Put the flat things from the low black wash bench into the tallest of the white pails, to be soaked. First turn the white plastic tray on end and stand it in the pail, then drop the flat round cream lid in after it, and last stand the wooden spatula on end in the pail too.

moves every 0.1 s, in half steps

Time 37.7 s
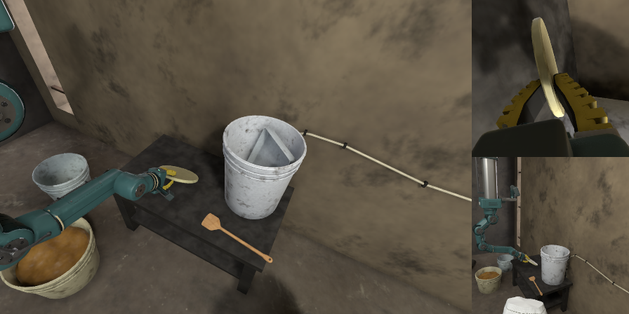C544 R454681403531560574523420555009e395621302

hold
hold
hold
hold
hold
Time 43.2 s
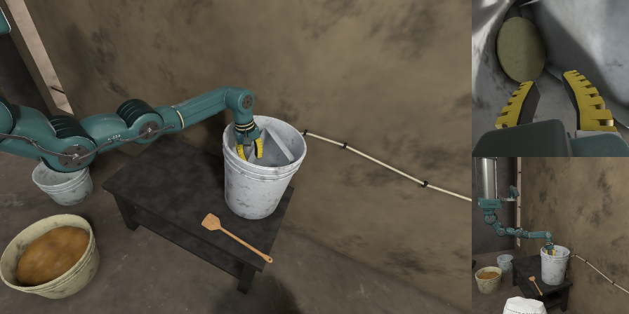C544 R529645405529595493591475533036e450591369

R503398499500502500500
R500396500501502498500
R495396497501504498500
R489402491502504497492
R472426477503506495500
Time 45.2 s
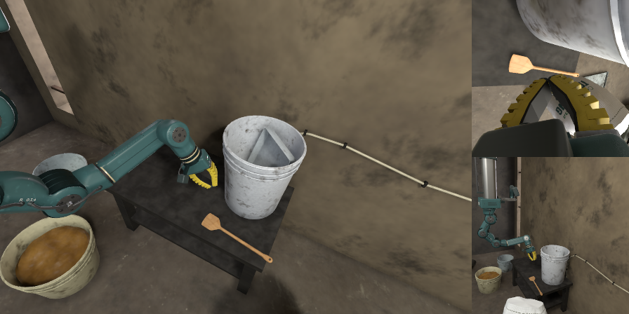C544 R496659378550587498587450505000e411619332

R520618514504504493500
R519620515504504493500
R519620515506504494500
R520616514506504494500
R516596512503504495500
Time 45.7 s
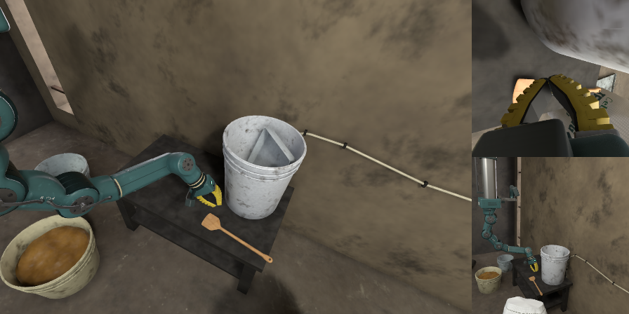C544 R501690382554584498584446500000e414625336

R511572509503502495500
R506540506
R502516501
R502502501
hold
hold
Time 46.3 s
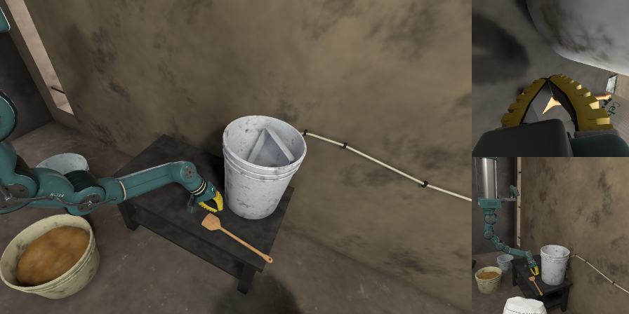C544 R503698383556583499583444499000e416626338

R500506500500500507500
R499516502501502514500
R500524504500502521500
R498532503500500523500
R494530494502500517500
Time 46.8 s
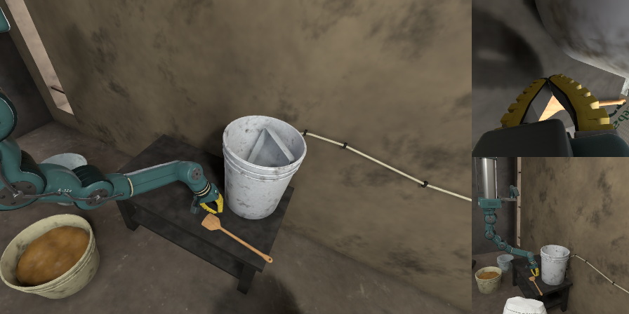C544 R502703383544590499590456498000e421625343

R487522483
R478512474
R474504469499500502500
R476500470
R476500470
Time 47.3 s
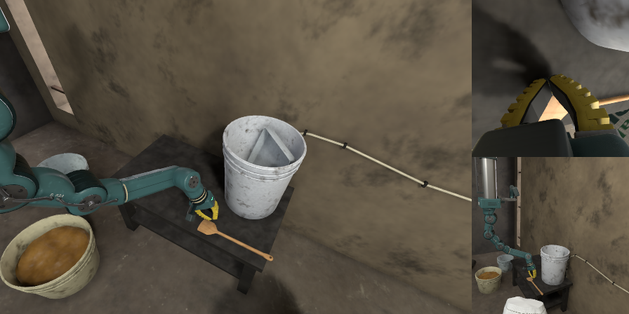C544 R497706377540592499591460498000e417626338

R477500468
R479500465
R483500465
R483502465
R485500470
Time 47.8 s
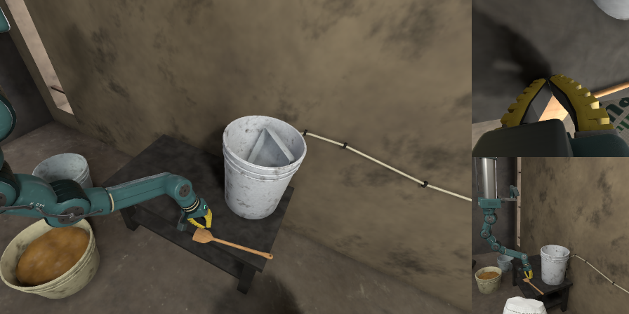C544 R492706367540592499592460498000e410627330

R487498479
R490492490500500496500
R489480498500500493510
R482474487499500486506
R476474470499500474507
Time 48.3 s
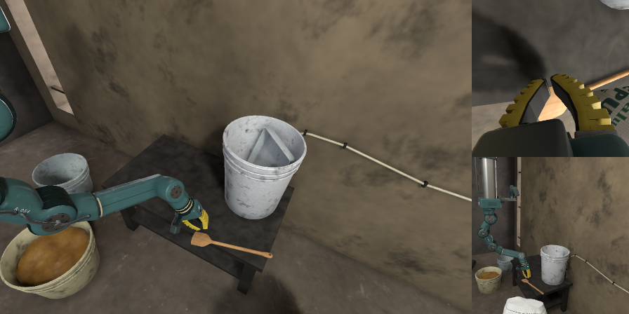C544 R488702364546589499589454498004e404627324

R471480451498500467500
R471486442498502464517
R474496453499500462500
R473508466500500461521
R473522482500500461500
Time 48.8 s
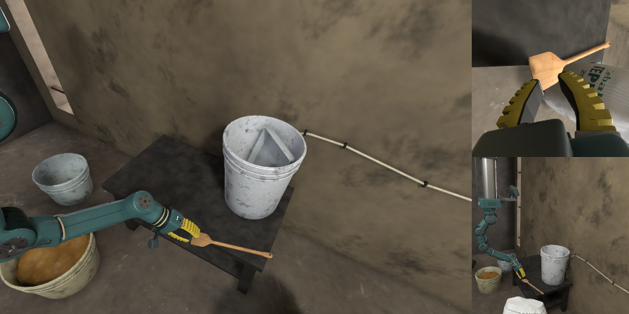C544 R481699352572570497569428498032e391627308

R476534493500500461512
R487532502500498468500
R497526505500498477500
R502518501501498487500
hold
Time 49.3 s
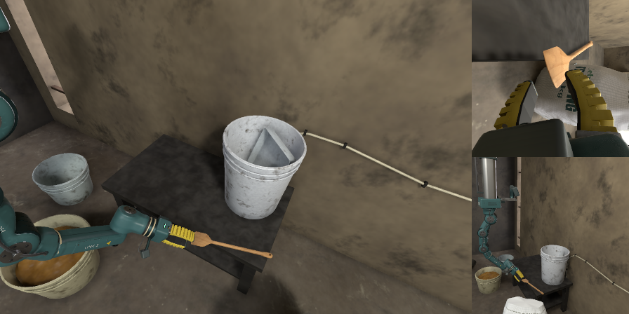C544 R478706351587549498549413498045e392631309

hold
R500500500500500500500
hold
R501500503500500500495
R512500500499500497500
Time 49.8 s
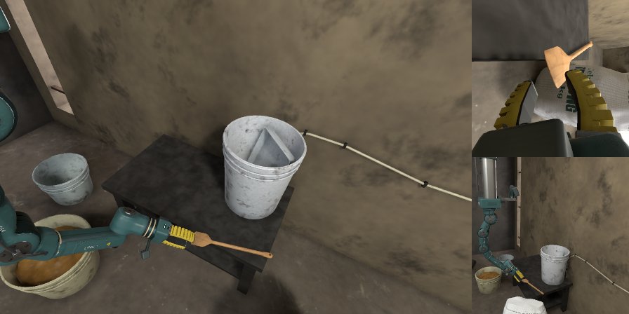C544 R478707351587549498549413498044e392631310

R528502500500500493492
R538504501499500495500
R537502500
R523500500
hold
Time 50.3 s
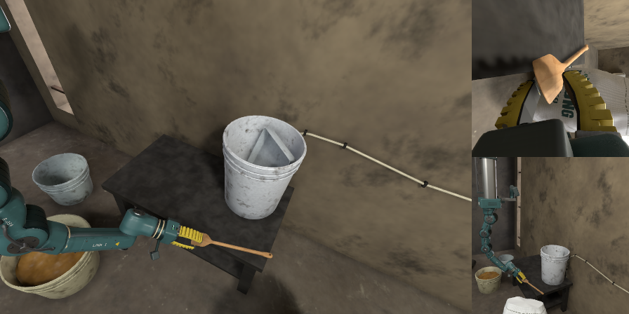C544 R486707351589545497545411499037e393633316

hold
R498500499500500500462
hold
hold
R500500500
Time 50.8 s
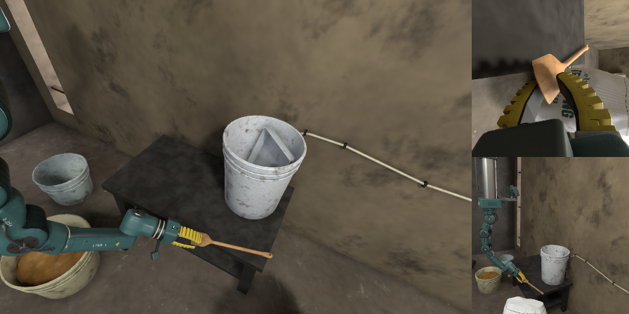C544 R486707351589546497546411499015e393633316

hold
hold
hold
hold
R500486500
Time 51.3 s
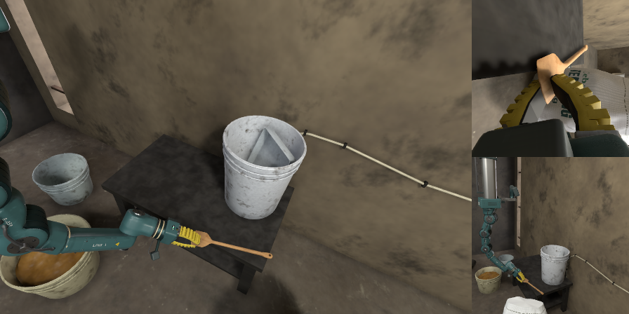C544 R486707351589545497545411499003e393633316

R500470500
R500450500
R502434501
R505418507502502501500
R508406514503502502500
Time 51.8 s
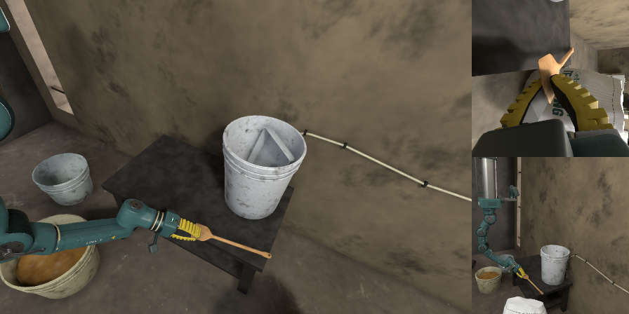C544 R486692352589546498546411499001e389629309

R513396521505504503500
R514388527507506504500
R511386532507506504500
R508388535507506504500
R493396540506504506500
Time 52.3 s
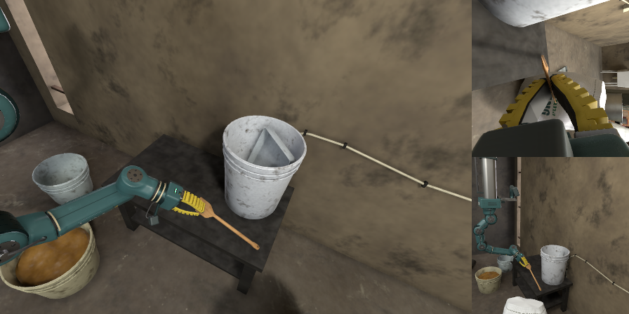C544 R489663359587550497550414491000e391624305

R476404546504500505500
R455416555502498504500
R436426562501496505500
R426432568501494505500
R420436570500492504500
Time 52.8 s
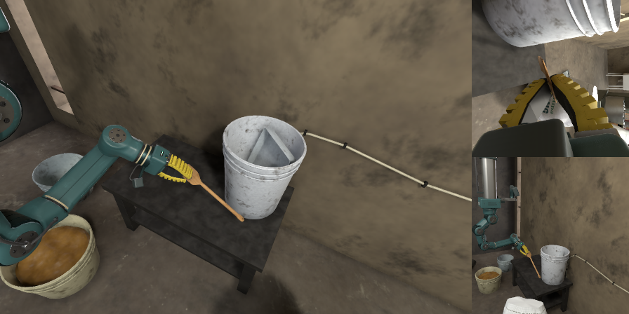C544 R475640374584554501554417491000e400621306

R418436570500492504500
R418436570501492505500
R419436571501492505500
R422436571501492505500
R432430569502492504500
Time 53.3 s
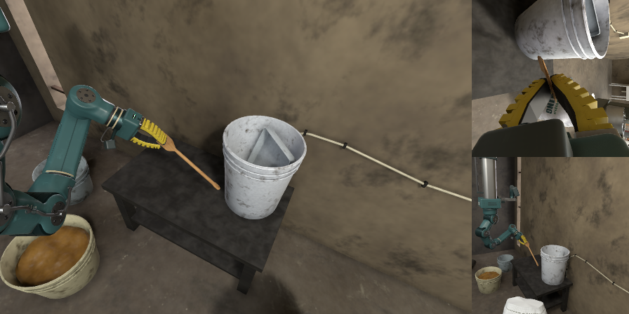C544 R453623393581558509559419496000e405620321

R448422567502494504500
R468414560501494503500
R486408556501492503500
R507400552501492503500
R522392550501492503500
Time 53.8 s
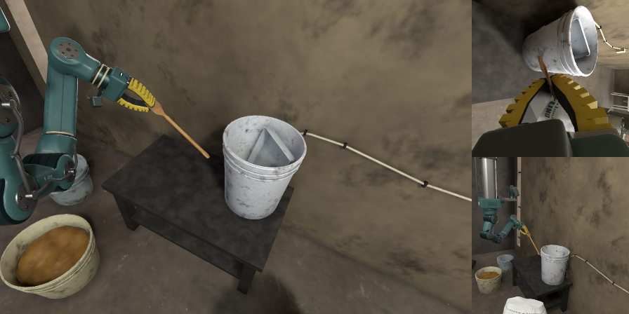C544 R445600408578561514562421500000e401612345

R530388548501492503500
R534388545502492501500
R535390543502492501500
R538394538502492501500
R549418519
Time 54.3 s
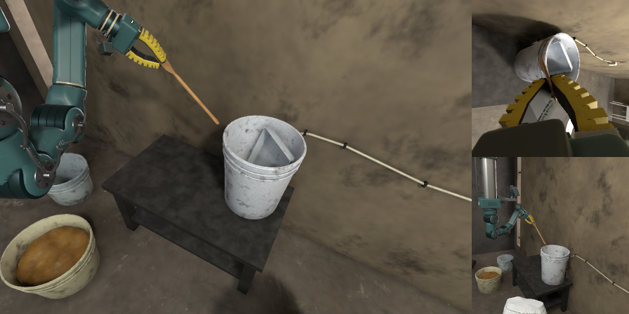C544 R454570420575564519564424504000e403593367

R565448496503496499500
R580480470
R588500452
R592510445
R589508445
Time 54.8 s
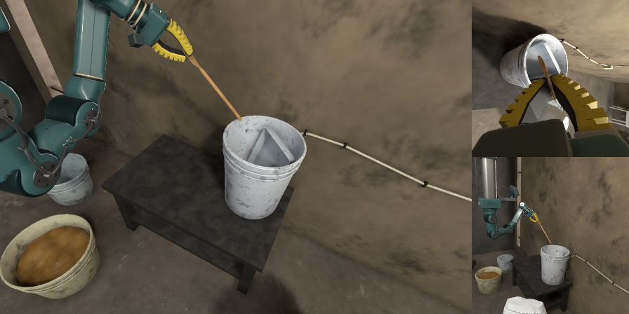C544 R475564413574564522564424505000e414590366

R573508457
R553506468
R528504484
hold
hold
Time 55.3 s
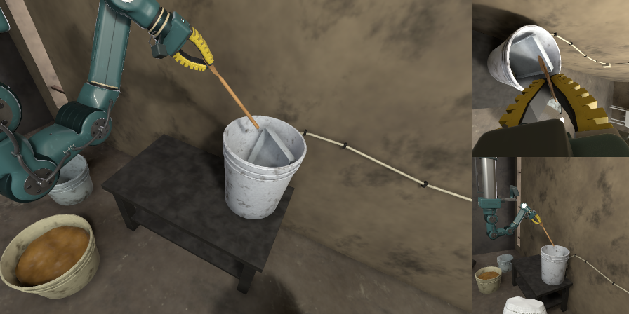C544 R487565406574563521564423505000e420591363

hold
R508516493500498504500
R521534484497494510500
R531552474495492516500
R540566467495490520500
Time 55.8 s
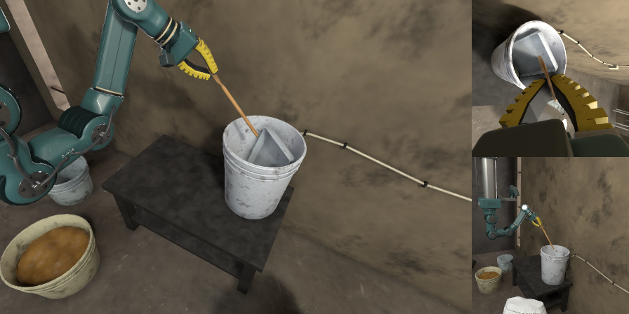C544 R491572403569569523569428508000e422593360

R545574470494490522500
R547576474494490522500
R548580484494490522500
R552580491494488522500
R554580494492488521500
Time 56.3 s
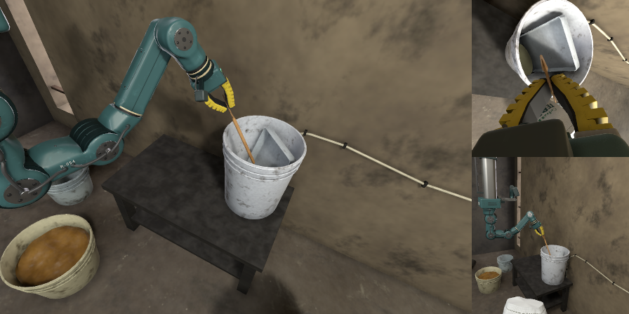C544 R504593397550583525581445520000e430597354

R555582497493490519500
R555582497495490520500
R555582497495490520500
R557580498496490519500
R552578498494490518500
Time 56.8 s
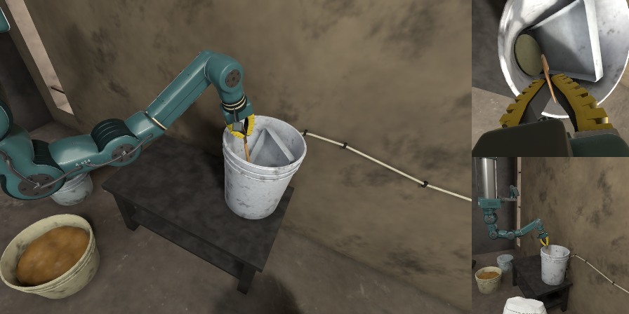C544 R519616396530592524588464531000e442595354

R538570499497492512500
R523558500499496506500
R509550501
R503542502500500500500
R499534502
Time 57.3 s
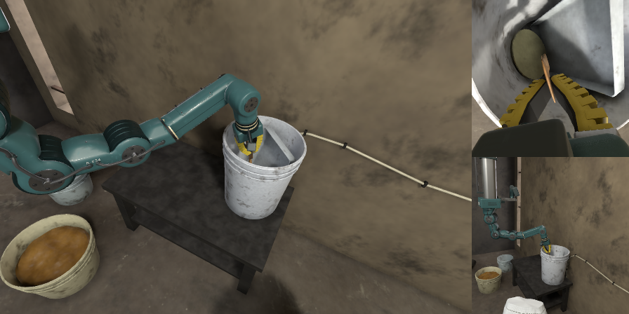C544 R525632396522595523589471535000e446597354

R500522500
R500510500
hold
R500500500
Re500484500
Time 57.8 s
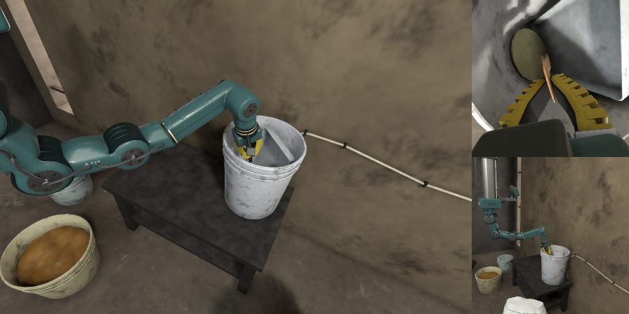C544 R525635396523595523589470535000e446598354

hold
hold
R500500500500500500520
hold
hold
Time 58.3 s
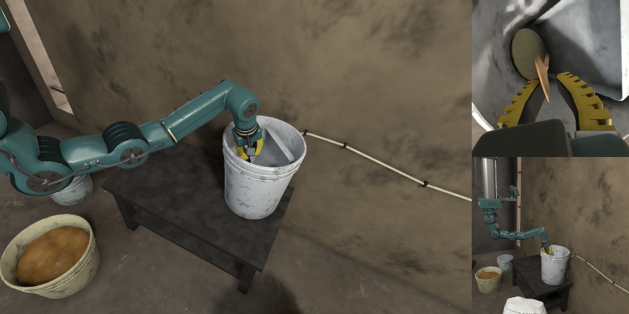C544 R525635396523595523589470535024e445597353

hold
R500498500
R500486500
R497468501
R496448500
